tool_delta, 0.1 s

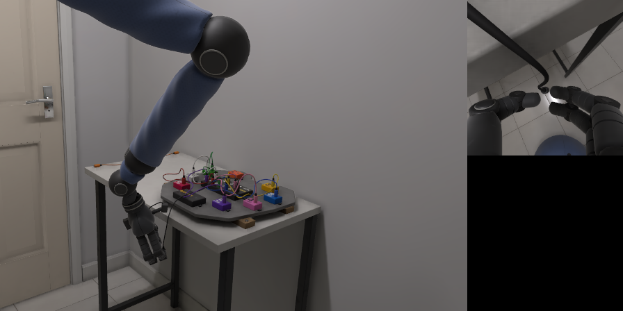R -187 636 1130, 36 91 19, 20 13 -97, 14, tips 0 -19 158, 15 17 160, -15 18 160. Base. Camera 1335, 2 27 96, 100 -6 0

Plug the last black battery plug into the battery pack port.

R505496504500500500501t500500500i500500501m500500501 B500500500
